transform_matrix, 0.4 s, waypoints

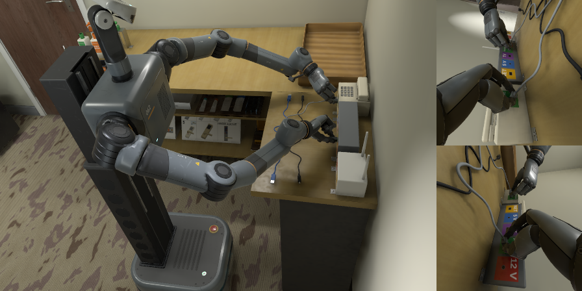R 673 186 51, 74 0 -67, 19 96 20, 1, tips 16 33 123, 24 56 124, 6 45 64, -14 43 56. L 684 413 51, 70 -7 -71, -14 96 -23, 0, tips 15 -35 123, 24 -58 125, 6 -45 64, -14 -42 57. Base. Camera 560 -811 1002, -22 68 -70, 97 18 -14
right matrix: -0.648 0.187 0.739 0.673 0.277 0.961 0.000 0.186 -0.710 0.205 -0.674 0.051; gripper: 0.001; thumb: 0.016 0.033 0.123; index: 0.024 0.056 0.124; middle: 0.006 0.045 0.064; ring: -0.014 0.043 0.056
left matrix: -0.698 -0.143 0.702 0.684 -0.265 0.962 -0.068 0.413 -0.666 -0.234 -0.709 0.051; gripper: 0.000; thumb: 0.015 -0.035 0.123; index: 0.024 -0.058 0.125; middle: 0.006 -0.045 0.064; ring: -0.014 -0.042 0.057
base: 0.000 0.000 0.000

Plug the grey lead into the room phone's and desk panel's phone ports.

right matrix: -0.642 0.194 0.742 0.677 0.280 0.960 -0.009 0.182 -0.714 0.202 -0.670 0.048; thumb: 0.021 0.062 0.111; index: 0.022 0.030 0.110; ring: -0.014 0.043 0.057
left matrix: -0.698 -0.142 0.702 0.689 -0.264 0.962 -0.068 0.413 -0.666 -0.233 -0.709 0.049; thumb: 0.020 -0.061 0.112; index: 0.022 -0.032 0.112; ring: -0.013 -0.042 0.057
base: 0.000 0.000 0.001
